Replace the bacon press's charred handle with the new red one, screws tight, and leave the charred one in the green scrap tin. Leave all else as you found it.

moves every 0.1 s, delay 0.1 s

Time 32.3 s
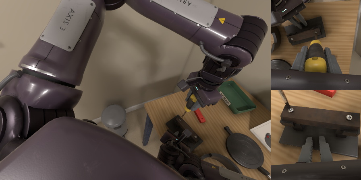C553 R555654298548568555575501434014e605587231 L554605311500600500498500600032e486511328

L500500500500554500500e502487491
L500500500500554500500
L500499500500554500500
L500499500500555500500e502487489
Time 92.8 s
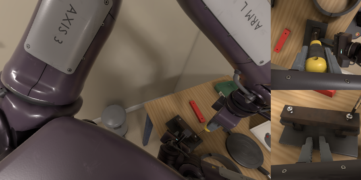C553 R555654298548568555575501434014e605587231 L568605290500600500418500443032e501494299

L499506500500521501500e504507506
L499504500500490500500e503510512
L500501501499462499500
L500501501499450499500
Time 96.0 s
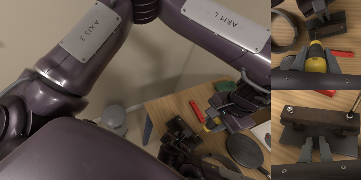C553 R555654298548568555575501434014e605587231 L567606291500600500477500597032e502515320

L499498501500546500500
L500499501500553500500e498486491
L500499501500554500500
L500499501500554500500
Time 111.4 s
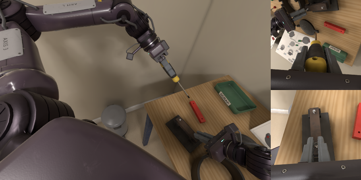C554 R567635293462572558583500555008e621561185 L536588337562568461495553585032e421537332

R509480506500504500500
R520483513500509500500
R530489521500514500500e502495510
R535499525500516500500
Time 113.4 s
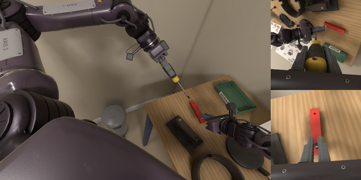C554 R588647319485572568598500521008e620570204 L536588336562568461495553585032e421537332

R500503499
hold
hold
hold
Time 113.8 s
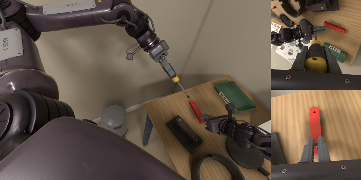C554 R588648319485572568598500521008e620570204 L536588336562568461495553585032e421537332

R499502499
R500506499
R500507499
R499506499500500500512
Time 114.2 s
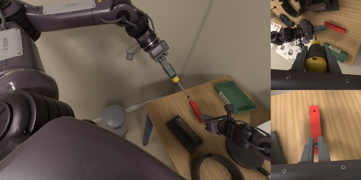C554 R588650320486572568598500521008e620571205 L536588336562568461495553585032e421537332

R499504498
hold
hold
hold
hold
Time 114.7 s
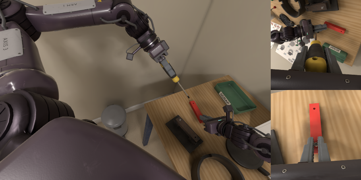C554 R588651319485572567598500521008e619572205 L536588336562568461495553585032e421537332

hold
hold
hold
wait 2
R500491498
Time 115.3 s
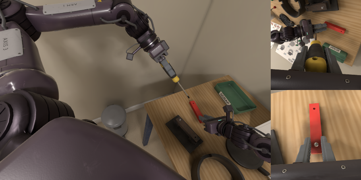C554 R588651319485572567598500521020e619572205 L536588336562568461495553585032e421537332

R500483497500500500503
R498479495
R494477493501500500500
R482474492502500501500
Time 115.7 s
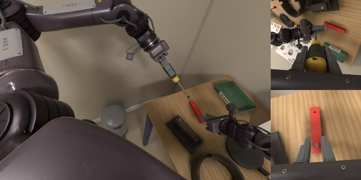C554 R587645318485572567598500521020e620569203 L536588336562568461495553585032e421537332

R468475491502499501500e502493499
R458481491502498501500
R454489491503498501500
R453495491503498501500
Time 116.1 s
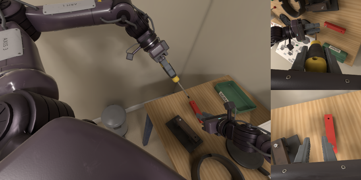C554 R575635315484570569597500523023e621566201 L536588336562568461495553585032e421537332

R456497491
R466498492502499500500
R476499494
R488500496
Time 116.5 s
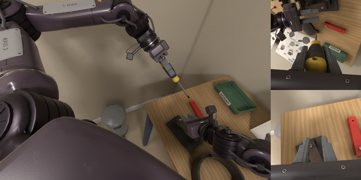C554 R557634312482568571597500525023e620571205 L536588336562568461495553585032e421537332

hold
R500499499
hold
R500500499
R500506502501499500500
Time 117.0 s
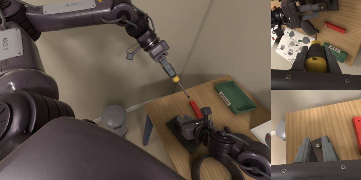C554 R554634311482567572597500525023e619572206 L536588336562568461495553585032e421537332

R500513504
R501514502
R500511499
R500506498
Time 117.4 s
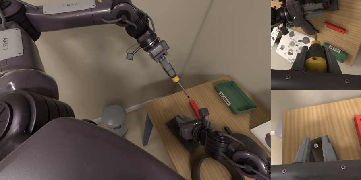C554 R554639312481567572597500526023e618574206 L536588336562568461495553585032e421537332

hold
hold
R500499499500500500477
hold
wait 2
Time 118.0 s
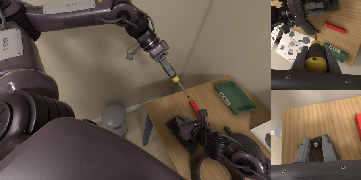C554 R554640312481567572597500526023e618575206 L536588336562568461495553585032e421537332

hold
hold
hold
hold
R500493499
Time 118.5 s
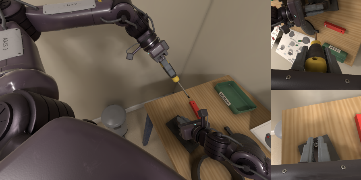C554 R554640312481567572597500526008e618575206 L536588336562568461495553585032e421537332

R500487499
R500486498
R500487499
R505483502
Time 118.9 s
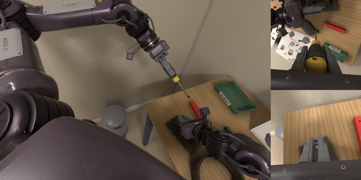C554 R554636312481567572597500526008e619573206 L536588336562568461495553585032e421537332

R513480507500501501500
R526483516
R539489523500502500500e503487505
R545498527e502491507
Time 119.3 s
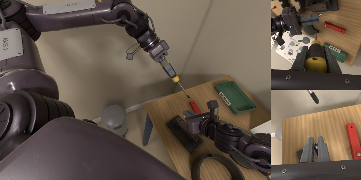C554 R560629316481567572597501525008e620569206 L536588336562568461495553585032e421537332

R543508527500502500500e500498510
R538521523
R530531518501501499500
R521531511501501499500
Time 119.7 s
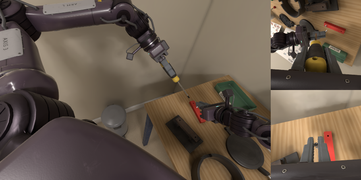C554 R579632328483567572597501522008e620568210 L536588336562568461495553585032e421537332

R512523506
R505512502
hold
R500500498
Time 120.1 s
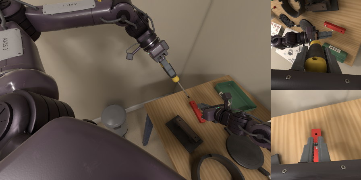C554 R585643332484567573598500522008e618572213 L536588336562568461495553585032e421537332

hold
hold
hold
R497502510
R495504521
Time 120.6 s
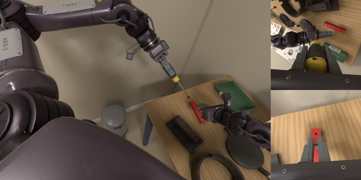C554 R585643332484567573598500522008e618572213 L536588336562568461495553585032e421537332

R494504524
R495503521
R496503511
R499503502
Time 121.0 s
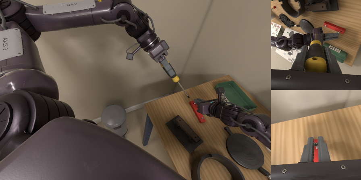C554 R583645342484567573598500522008e615574222 L536588336562568461495553585032e421537332

R500504497
R500504497
hold
hold
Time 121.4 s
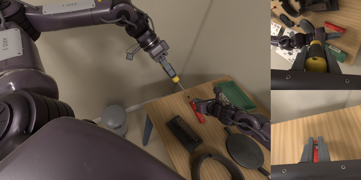C554 R583647343484567573598500521008e614575223 L536588336562568461495553585032e421537332

hold
R500499499
R500500499
R500502499
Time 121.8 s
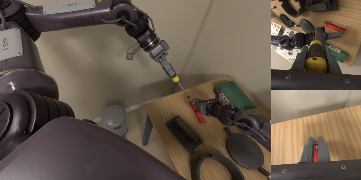C554 R583647343484567573598500521008e614575223 L536588336562568461495553585032e421537332

R500506498
R500507498
R500506499500501500512
R500503499
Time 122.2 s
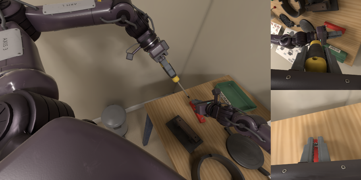C554 R583650343484567573598500521008e614576223 L536588336562568461495553585032e421537332

hold
hold
hold
hold
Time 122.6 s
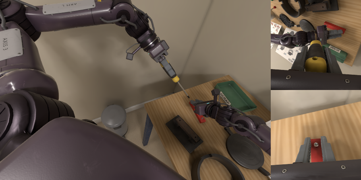C554 R583651343485567573598500521020e613577224 L536588336562568461495553585032e421537332

hold
hold
hold
hold
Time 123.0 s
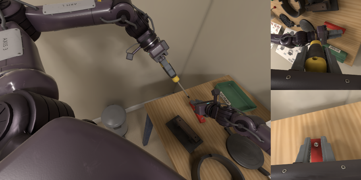C554 R583651343485567573598500521020e613577223 L536588336562568461495553585032e421537332

R500491497
R500483496500499500526
R500479492
R498480486500498500500
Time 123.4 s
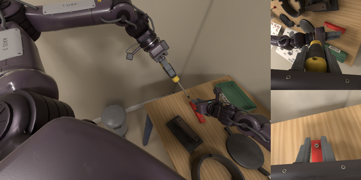C554 R583646342484567573598500521020e615575222 L536588336562568461495553585032e421537332

R492481474499495500500
R484483462498491500500
R481485456498490499500
R480487455498489499500
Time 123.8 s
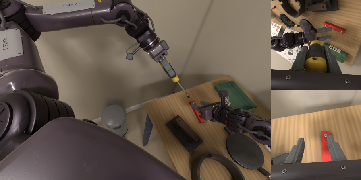C554 R578638329478568570595500530046e619570214 L536588336562568461495553585032e421537332

R479488455498488500500e507485472
R479488455498488500500
R480488455498489499500
R481489457498490499500
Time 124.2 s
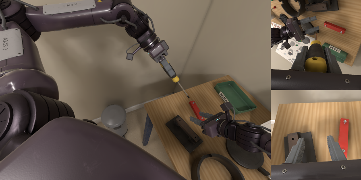C554 R569633310468570563589500546046e622565201 L536588336562568461495553585032e421537332

R484491466498492500500
R489494477499494500500
R494496488
hold
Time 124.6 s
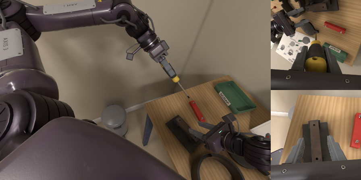C554 R564630298462572558584500555046e622561191 L536588337562568461495553585032e421537332

hold
R500500500500499500500
hold
hold
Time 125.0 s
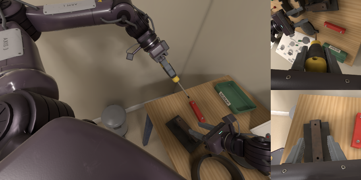C554 R563630297461572558583500555046e622561191 L536588336562568461495553585032e421537332

R496508503500500500496
R492517509
R492523510
R493524509
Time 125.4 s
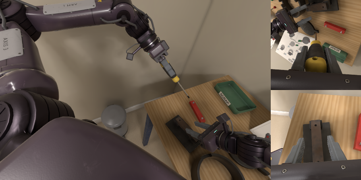C554 R561635300461572558583500556046e622563194 L536588337562568461495552585032e421537332

R496521504
R498516500
R500509499
hold
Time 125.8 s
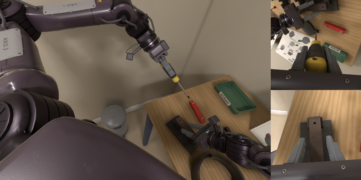C554 R560643302461572558583500556042e621568198 L536588336562568461495553585032e421537332

R500500499
R499500499500500500460
R500499499500500500460
R500499499500500500460
hold
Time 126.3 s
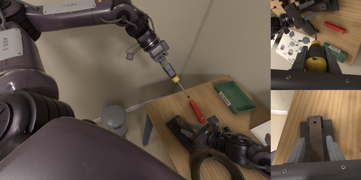C554 R560644302461572558583500556042e621568199 L536588336562568461495553585032e421537332

R500499499500500500465
hold
hold
hold
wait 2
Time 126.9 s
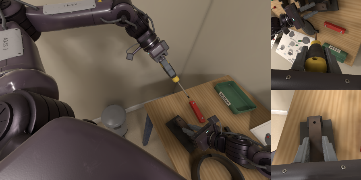C554 R560644302461572558583500555025e621568199 L536588336562568461495553585032e421537332

hold
R499493498
R500487499
R504482501500501500500e503490501
R511480505500503500500
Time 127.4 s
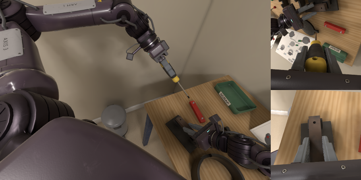C554 R561639303462572558584500555025e621566198 L536588336562568461495553585032e421537332

R525483513500507500500
R538488521500510500500
R545492524500512500500
R546494524500513500500
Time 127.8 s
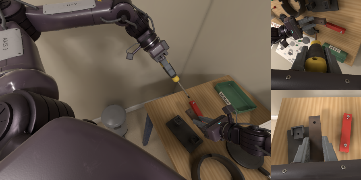C554 R573634310468572562589501545025e622563198 L536588337562568461495553585032e421537332

R546496524500513500500
R545497524500513499500
R545498524501513499500
R546499523501513500500e499500516
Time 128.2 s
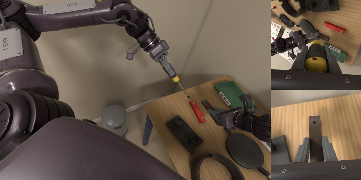C554 R593632321481572566596500527025e622563202 L536588336562568461495553585032e421537332

R546499523500513500500e499498519
R546499524500513499500
R546501523500513499500
R546501523500513500500
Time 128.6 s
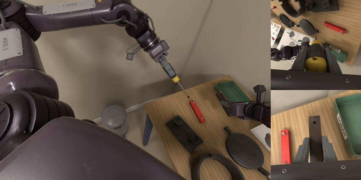C554 R616633333496572569600500505025e621563211 L536588336562568461495553585032e421537332

R545503522500512500500
R545506522501512499500
R544510521501513499500
R540512520500512499500
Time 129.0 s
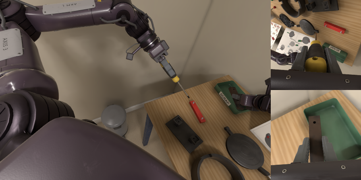C554 R634635342507572569599501489025e619565220 L536588336562568461495553585032e421537332

R531510515500509499500
R521507510500506499500
R510504503
R502500499500501500500
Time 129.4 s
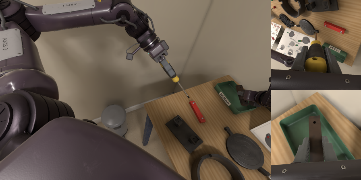C554 R646640349516572567597500477025e614567231 L536588336562568461495553585032e421537331

hold
hold
R498508506
R496518513
